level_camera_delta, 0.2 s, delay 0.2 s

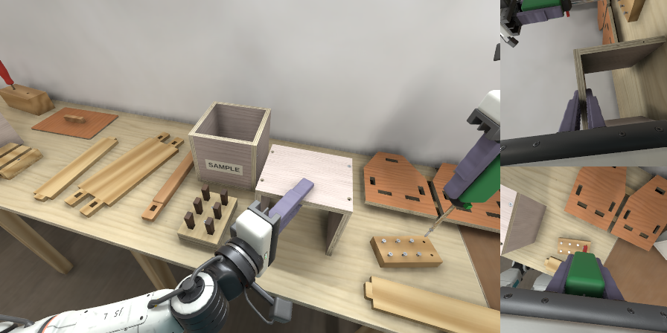R 368 301 268, 0 100 1, 100 0 -1, 42. L 103 342 302, 65 0 76, 0 100 0, 12. Base. Head 0 43. Camera 498, 0 68 73, 100 0 0

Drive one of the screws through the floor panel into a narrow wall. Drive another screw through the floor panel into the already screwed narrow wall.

R433443497500505500490 L500512501498500501488 B500500500 E501500
